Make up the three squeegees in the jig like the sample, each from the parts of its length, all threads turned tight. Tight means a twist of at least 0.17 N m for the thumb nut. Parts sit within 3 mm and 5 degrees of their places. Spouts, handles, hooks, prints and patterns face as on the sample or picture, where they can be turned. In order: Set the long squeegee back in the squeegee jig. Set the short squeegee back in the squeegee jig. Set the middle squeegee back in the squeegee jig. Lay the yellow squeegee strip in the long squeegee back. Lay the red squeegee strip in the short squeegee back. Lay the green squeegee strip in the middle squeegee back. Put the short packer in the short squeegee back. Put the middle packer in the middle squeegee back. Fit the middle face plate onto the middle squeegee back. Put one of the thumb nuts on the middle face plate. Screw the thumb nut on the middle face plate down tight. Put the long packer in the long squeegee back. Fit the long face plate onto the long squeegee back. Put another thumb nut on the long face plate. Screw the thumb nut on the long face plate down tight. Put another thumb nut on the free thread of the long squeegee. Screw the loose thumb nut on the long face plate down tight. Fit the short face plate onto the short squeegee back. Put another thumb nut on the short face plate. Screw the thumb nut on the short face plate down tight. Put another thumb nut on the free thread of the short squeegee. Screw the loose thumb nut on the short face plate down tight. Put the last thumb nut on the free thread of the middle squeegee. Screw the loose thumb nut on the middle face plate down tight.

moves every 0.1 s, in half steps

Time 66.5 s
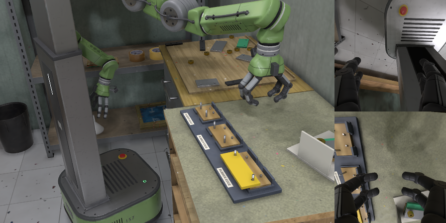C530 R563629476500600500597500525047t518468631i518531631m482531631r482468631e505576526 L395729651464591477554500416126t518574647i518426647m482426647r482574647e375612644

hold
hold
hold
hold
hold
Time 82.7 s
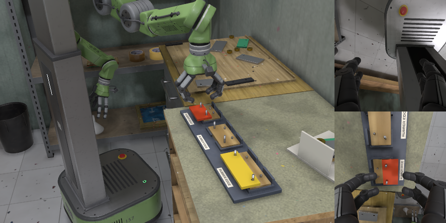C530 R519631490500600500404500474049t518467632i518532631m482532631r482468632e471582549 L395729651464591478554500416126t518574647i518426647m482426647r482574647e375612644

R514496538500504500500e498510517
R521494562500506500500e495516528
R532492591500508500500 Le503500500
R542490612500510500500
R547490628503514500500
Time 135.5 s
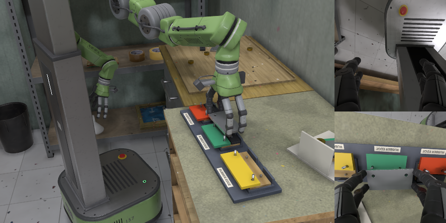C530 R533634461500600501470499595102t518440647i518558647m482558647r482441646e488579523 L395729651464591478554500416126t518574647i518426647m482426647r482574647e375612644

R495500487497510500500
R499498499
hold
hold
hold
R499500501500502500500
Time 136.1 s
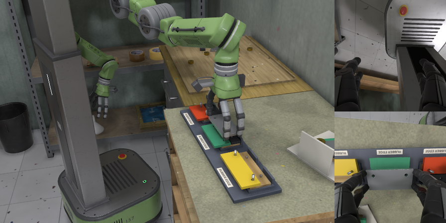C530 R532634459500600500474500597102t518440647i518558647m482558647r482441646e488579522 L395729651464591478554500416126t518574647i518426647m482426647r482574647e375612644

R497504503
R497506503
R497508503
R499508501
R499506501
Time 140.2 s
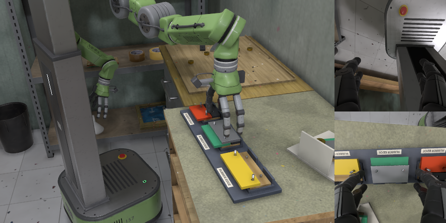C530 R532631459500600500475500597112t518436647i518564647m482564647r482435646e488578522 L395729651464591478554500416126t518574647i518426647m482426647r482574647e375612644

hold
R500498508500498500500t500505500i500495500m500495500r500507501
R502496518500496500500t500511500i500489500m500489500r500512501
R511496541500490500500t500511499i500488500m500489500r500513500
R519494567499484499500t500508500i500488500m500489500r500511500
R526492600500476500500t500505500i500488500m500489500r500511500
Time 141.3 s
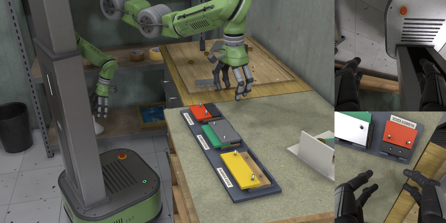C530 R545629502500600499443501582064t518455647i518535647m482536647r482464647e485586547 L395729651464591478553500416126t518574647i518426647m482426647r482574647e375612644

R542494648501464501500t500509500i500489500m500488500r500511500
R542496648501464501500t500511500i500495500m500495500r500506500
R542498648503464500500t500512500i500496500m500495500r500504500
R543498646503464500500i500499500m500499500r500501500
R542500648501466499500t500503499i500493498m500492498r500507498
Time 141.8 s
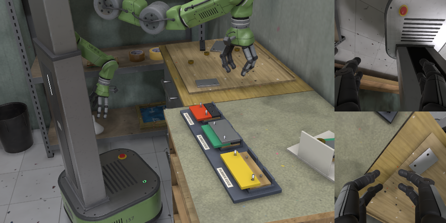C530 R556628539500600500420500560038t518471647i518525647m482526647r482474647e486587562 L395729651464591478553500416126t518574647i518426647m482426647r482574647e375612644

R542502648501466499500t500502500i500499500m500499500r500501500
R542504648503464500500t500503499i500497499m500497499r500503499
R543504646503464500500t500507499i500494499m500495499r500506499
R543506646501464499500t501500500i500501500m500501500r500499500
R542508648501464499500t500500501i500503501m500503501r500497501
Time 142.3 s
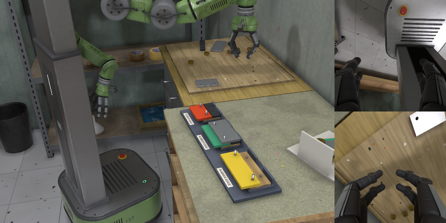C530 R567629577500600499405500532027t518477646i518520645m482520645r482480646e493587574 L395729651464591478554500416126t518574647i518426647m482426647r482574647e375612644

R542508648501466499500t500499501m500504501
R542508648501466499500
R540510643501466499500
R539510636501466499500
R534508621501470499500
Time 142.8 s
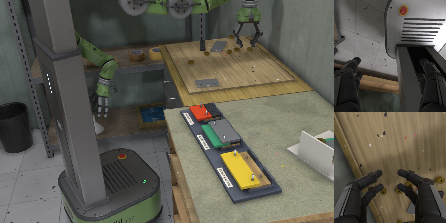C530 R578633614499600499400499502033t518476647i518524647m482524646r482476647e506582590 L396729651464591478554500416126t518574647i518426647m482426647r482574647e375612644

R531506604503476497500
R523504577503482497500
R515502553504486498500
R508500530
R503498514501496499500
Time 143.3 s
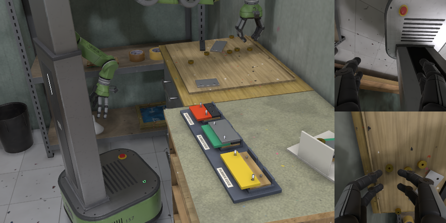C530 R583634632499600500401499486033t518476647i518524647m482524646r482475647e513576600 L395729651464591477554500416126t518574647i518426647m482426647r482574647e375612644

hold
hold
hold
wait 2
R498498496
hold
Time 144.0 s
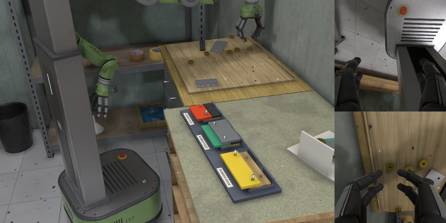C530 R584634633500600500401500486033t518476647i518524647m482524646r482475647e514576601 L395729651464591477554500416126t518574647i518426647m482426647r482574647e375612644

hold
hold
R497504500
R496512499
R496522499
R499530499
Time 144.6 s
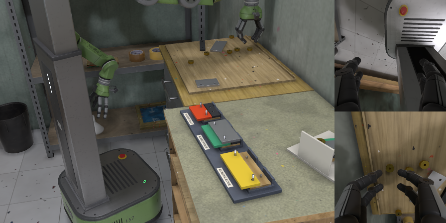C530 R583637632500600500401500486033t518476647i518524647m482524646r482475647e513577600 L395729651464591477554500416126t518574647i518426647m482426647r482574647e375612644

R499534499
R499532499
R497524500
R499516499
R497508500
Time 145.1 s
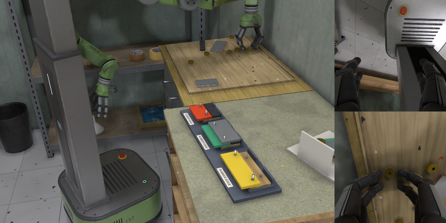C530 R584644632500600500401500486033t518476647i518524647m482524646r482475647e513579601 L395729651464591478554500416126t518574647i518426647m482426647r482574647e375612644

hold
hold
R499500499t500506500i500494500m500495500r500506500
Rt500512500i500489500m500489500r500511500
Rt500509500i500491500m500491500r500509500
Rt500504498i500493498m500494498r500507498
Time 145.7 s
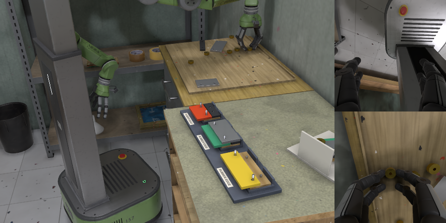C530 R584644632500600500401500486020t518483647i518519647m482517647r482483647e513579600 L395729651464591477554500416126t518574647i518426647m482426647r482574647e375612644

Rt500506496i500489495m500492496r500508496
Rt500509495i500486494m500490495r500510495
R499494499t500509497i500488496m500492497
R499482499t500509497i500488496
R497466500
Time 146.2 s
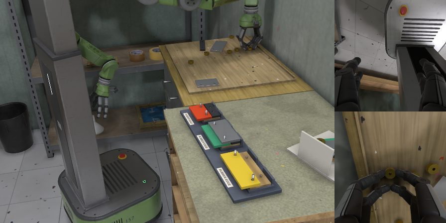C530 R584644632500600500401500486018t518483646i518517646m482507642r482493642e513579600 L396729651464591477554500416126t518574647i518426647m482426647r482574647e375612644

R497454500r500502500
R497446500
R499442499
R499450499
R499466499
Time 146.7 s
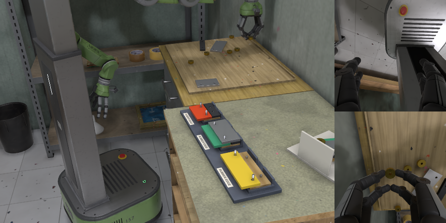C530 R584631632500600500401500486018t518483646i518517646m482507642r482493643e513575600 L395729651464591477554500416126t518574647i518426647m482426647r482574647e375612644

R497484500
hold
hold
R499498499
hold
B498497500
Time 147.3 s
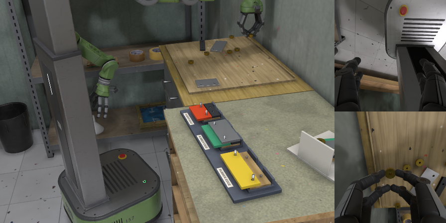C530 R584629632500600500401500486018t518483646i518517646m482507642r482493643e514574601 L395729651464591477554500416126t518574647i518426647m482426647r482574647e375612644

B492487500
B484472500
B477459500
B473452499
B471451499
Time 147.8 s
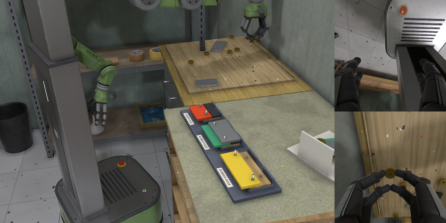C530 R585629611500600500401500486018t518483646i518517646m482507642r482493643e514574583 L396729631464591478553500415126t518574647i518426647m482426647r482574647e375612627

B474455499
B479464500
B487477500
hold
hold
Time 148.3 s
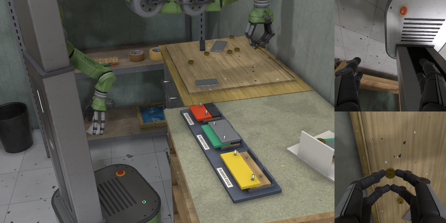C530 R585629596500600500401500486018t518483646i518517646m482507642r482493643e515574565 L397729615464591478553500415126t518574647i518426647m482426647r482574647e377612608

hold
hold
hold
hold
hold
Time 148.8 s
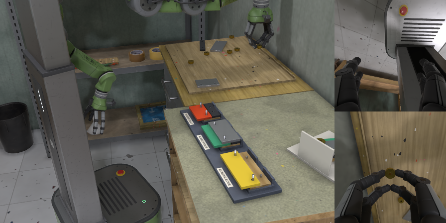C530 R585629597500600500401500486018t518483646i518517646m482507642r482493643e515574565 L397729616464591478553500415126t518574647i518426647m482426647r482574647e376612609

hold
hold
hold
R496498496
R491496483500496500500
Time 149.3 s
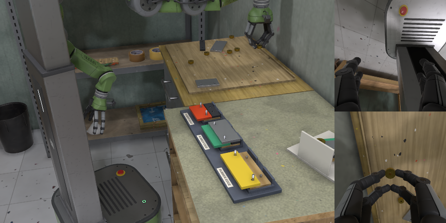C530 R585629596500600500401500486018t518483646i518517646m482507642r482493643e515574565 L397729616464591477553500415126t518574647i518426647m482426647r482574647e376612609

R482494461500492500500
R473492438500488500500
R461492410500482500500
R452490388500476500500
R447488373500472500500
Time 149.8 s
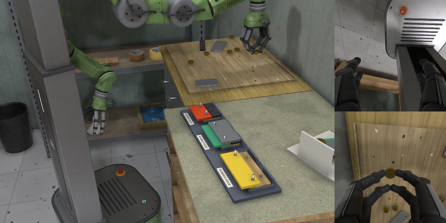C530 R576627575501600501404501471018t518483646i518517646m482507642r482493643e506580555 L397729616464591478553500415126t518574647i518426647m482426647r482574647e376612609

R445488367499472501500
R443490366499472501500
R443492366499472501500
R443494366497470503500
R443496366497470503500
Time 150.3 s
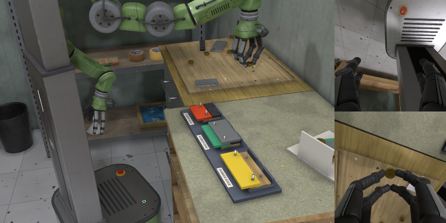C530 R562625541501600501415501447018t518483646i518517646m482507642r482493643e489583540 L397729616464591478553500415126t518574647i518426647m482426647r482574647e376612609

R443498366499472501500
R444500364499472501500
R443502366499472501500e462502467
R443504366497470500500e471508470
R443506366497470500500e478508468
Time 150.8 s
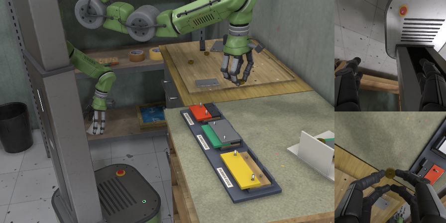C530 R548625507501600501431501428018t518483646i518517646m482507642r482493643e477583530 L397729616464591478553500415126t518574647i518426647m482426647r482574647e376613609

R446506365499472501500e487506468 Le500498500
R446508365499472501500e492500465
R445508367497472500500e495496462
R445510370497472500500
R446512374497472500500
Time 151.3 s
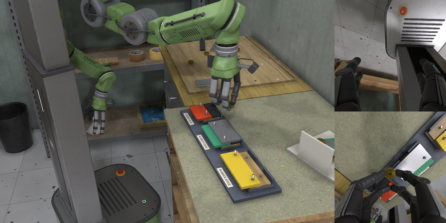C530 R534628473501600501451501413018t518483646i518517646m482507642r482493643e475582521 L397729616464591478553500415126t518574647i518426647m482426647r482574647e376613609

R453510387497476500500
R460508403499480501500
R470506427497484500500
R478504451497488500500
R487500473
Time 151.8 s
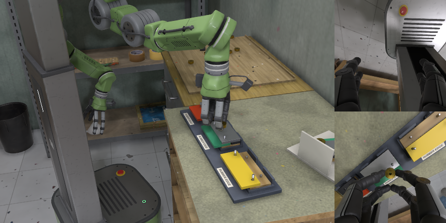C530 R526630453500600500464500407018t518483646i518517646m482507642r482493643e476580511 L397729616464591478553500415126t518574647i518426647m482426647r482574647e376613609

R494498489
hold
hold
R499500501
hold
hold
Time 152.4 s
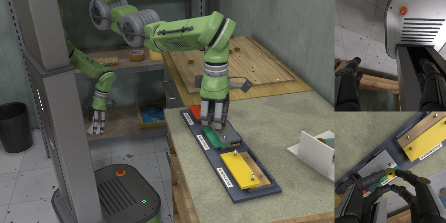C530 R525630452500600500464500407018t518483646i518517646m482507642r482493643e476580510 L397729616464591478553500415126t518574647i518426647m482426647r482574647e376613609

hold
R500496503500498500500
R499496504
hold
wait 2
R504502498
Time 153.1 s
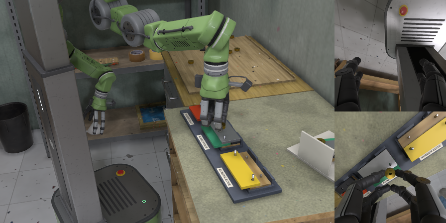C530 R525630452500600500465500406018t518483646i518517646m482507642r482493643e476580510 L397729616464591478553500415126t518574647i518426647m482426647r482574647e376613609

R511508497
R513514498
R510518498
R506520500
R501518501
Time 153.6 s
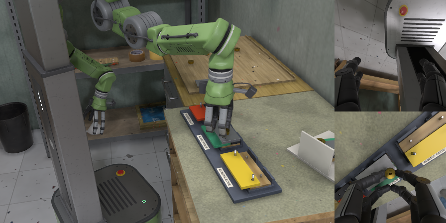C530 R528635451500600500465500406018t518483646i518517646m482507642r482493643e478582509 L397729616464591478553500415126t518574647i518426647m482426647r482574647e376613609

R499514501
R499508501
R499504501
R499502501
Ri500487495
hold
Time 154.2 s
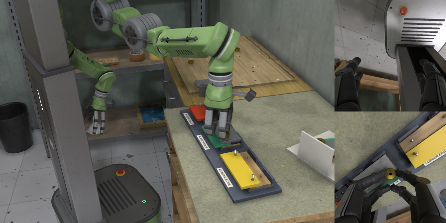C530 R528637451500600500465500406018t518483646i518517646m482507642r482493643e478583509 L397729616464591478553500415126t518574647i518426647m482426647r482574647e376612609

R499500501500504500500
R500500503500516500500
R502498507500532500500
R503498508500554500500
R507500510501574499500
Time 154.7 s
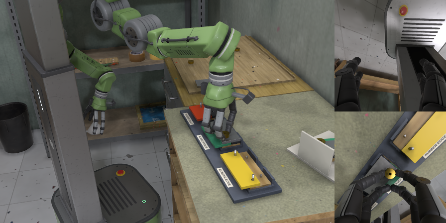C530 R529637452500600500440500420018t518483646i518517646m482507642r482493643e478584509 L397729616464591478553500415126t518574647i518426647m482426647r482574647e376613609

R510500510500594500500
R513498510500606500500
R514498508500612500500
R516500504500614500500
R516500501500616500500
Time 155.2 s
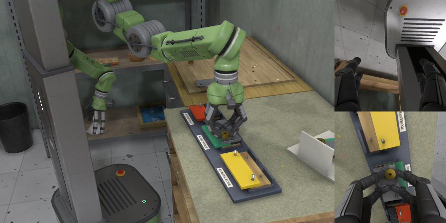C530 R532637454500600500400500504018t518483646i518517646m482507642r482493643e480588509 L397729616464591478553500415126t518574647i518426647m482426647r482574647e376613609

R516498498500614500500
R514500494500614500500
R511500491501614499500
R510498490500616500500
R507498487500616500500
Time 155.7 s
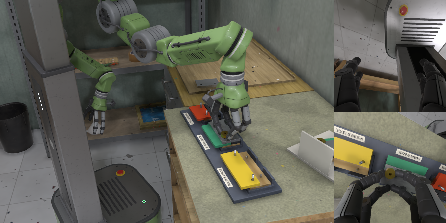C530 R536637451500600500452500588018t518483646i518517646m482507642r482493643e483592506 L397729616464591478553500415126t518574647i518426647m482426647r482574647e376613609

R505500486500614500500
R501500484500614500500
R497498486500614500500
R494498486500614500500
R490500488500614500500
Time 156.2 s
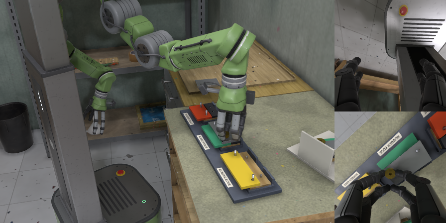C530 R536637447500600500549500587018t518483646i518517646m482507642r482493643e486594502 L397729616464591478553500415126t518574647i518426647m482426647r482574647e376613609

R488500489500614500500
R486500492500614500500
R483500495500616500500
R483500498500616500500
R483500500500616500500
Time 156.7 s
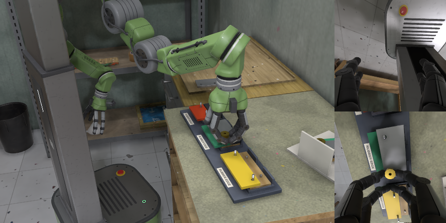C530 R532637445500600500599500513018t518483646i518517646m482507642r482493643e485598501 L397729616464591478553500415126t518574647i518426647m482426647r482574647e376613609

R483500506500614500500
R483500509500614500500e489502509 Le500502500
R486500512500614500500e489496512
R488500513500614500500e486492514 Le501500501
R490500516500614500500e490502513
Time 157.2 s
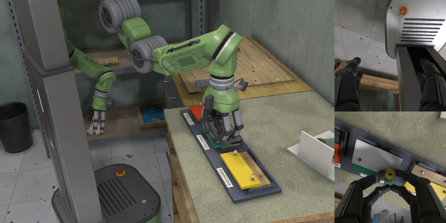C530 R528637447500600500555500416018t518483646i518517646m482507642r482493643e482599503 L397729616464591478553500415126t518574647i518426647m482426647r482574647e376612609

R493500516500612500500e493508510
R498500514500592500500
R499498513500568500500
R500498508500538500500
R500500503
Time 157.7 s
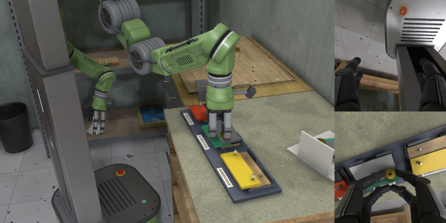C530 R528637450500600500496500400018t518483646i518517646m482507642r482493643e481601505 L397729616464591478553500415126t518574647i518426647m482426647r482574647e376613609

hold
hold
R499500501500498500500t500506498i500490497
R500498500500496500500t500502499i500497499m500499500r500501500
R500498500500492500500t500499500i500501500m500501500r500499500
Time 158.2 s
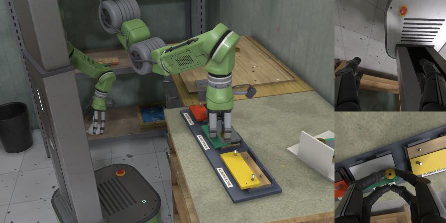C530 R528637450501600500498500400019t518482646i518518646m482507643r482493643e481601505 L397729616464591478553500415126t518574647i518426647m482426647r482574647e376613609

R500498500500484500500t500499500m500502500r500498500
R500496497499468501500t500498500i500502500m500502500r500498500
R500494494499448501500t500497500i500502500m500503500r500497500
R501494490500420500500e501478496 Le500502500
R504496487500398500500t500499500m500506502r500493502e503476491
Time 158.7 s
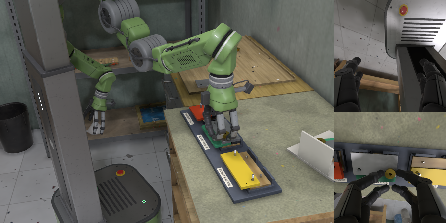C530 R528636448500600500544500410025t518479646i518520646m482510643r482490643e481598504 L397729616464591478553500415126t518574647i518426647m482426647r482574647e376613609

R508496486499386499500m500507502r500492502e505474491 Le501500501
R512496487499382499500m500508503r500492503
R515498493500382500500m500506502r500494502
R515496495500382500500m500505502r500496502
R516496501499382499500i500501501r500497501
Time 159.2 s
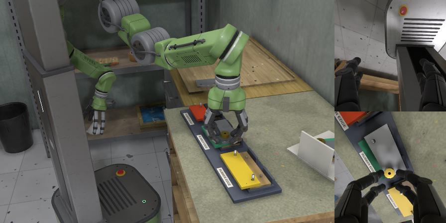C530 R531636445500600500598500482025t518479646i518521646m482519646r482481646e483592502 L397729616464591478553500415126t518574647i518426647m482426647r482574647e376613609

R516496504499382499500
R516498507500382500500t500499500
R516496510500382500500
R512498514500384500500
R509498517500382500500
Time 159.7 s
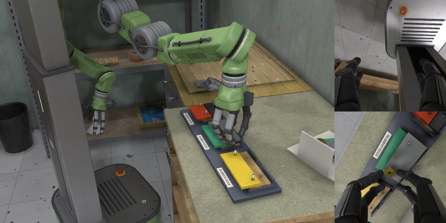C530 R536636447500600500564500577027t518478646i518522647m482521647r482479647e485588503 L397729616464591478553500415126t518574647i518426647m482426647r482574647e376613609

R505498518499382499500
R502498518499382499500m500501500e495482514 Le500502500
R498498520500382500500
R496498518500382500500
R492498517500382500500
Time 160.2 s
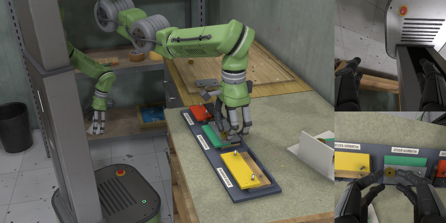C530 R536635452500600500455500589027t518478646i518522647m482521647r482479647e483584506 L397729616464591478553500415126t518574647i518426647m482426647r482574647e376613609

R488498516500382500500
R485498513500384500500
R482500510500382500500
R480500506500382500500
R480498503500382500500
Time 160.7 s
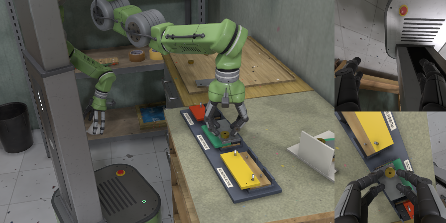C530 R532635454500600500400500505027t518478646i518522647m482521647r482479647e480580509 L397729616464591478553500415126t518574647i518426647m482426647r482574647e376613609

R482498499500382500500
R482498496499382499500
R483500492500382500500
R486500489500386500500
R490502490500406500500
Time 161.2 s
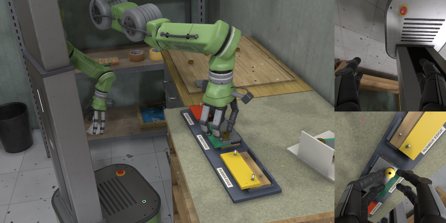C530 R528636452500600500444500417027t518478646i518522647m482521647r482479647e477576510 L397729616464591478553500415126t518574647i518426647m482426647r482574647e376613609

R493502493500430500500
R497500497500462500500
hold
R499498501
hold
Rt500502501i500496500m500497500r500503500
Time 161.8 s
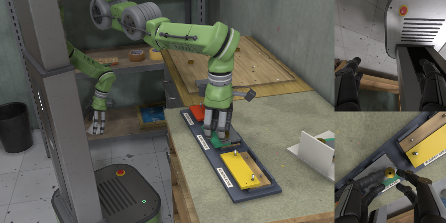C530 R528636451500600500465500406027t518478646i518522647m482521647r482479647e477575509 L397729616464591478553500415126t518574647i518426647m482426647r482574647e376613609

Rt500508501i500494500m500495500r500505500
Rt500507500r500505500
R501498501499504499500t500506500i500497500m500495500r500505500
R500498503499510499500t500500499i500499499m500495500r500505500
R502498504500526500500t500503499i500496499m500499500r500501500
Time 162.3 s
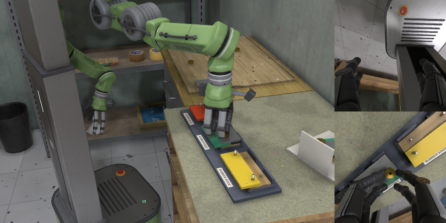C530 R528636451501600500460500408021t518482648i518519647m482515647r482486647e477575510 L397729616464591478553500415126t518574647i518426647m482426647r482574647e376613609

R502498507500548500500t500507497i500491497m500495498r500505498
R507498510500578500500t500511496i500486495m500491496r500509496
R510498512500602500500
R514498511500616500500t500509497i500489496m500495498r500505498
R516498510500620500500t500509497i500487496m500497499r500503499
